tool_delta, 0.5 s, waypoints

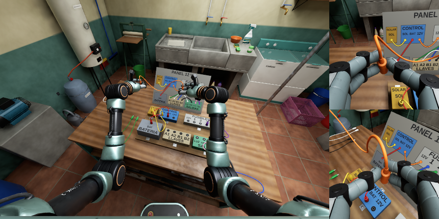R 101 426 543, -45 45 77, 84 -7 53, 4, tips 0 -11 145, 12 8 146, -12 13 146. L -143 425 595, 25 42 87, 94 10 -31, 4, tips 0 10 145, 12 -9 146, -12 -13 146. Base. Head 0 48. Camera 747, 0 74 67, 100 0 0

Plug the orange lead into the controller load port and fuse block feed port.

R500499500500500499496t500512494i500491496m500489496 L500500499499500500496t500483491i500513494m500514494 B464377502
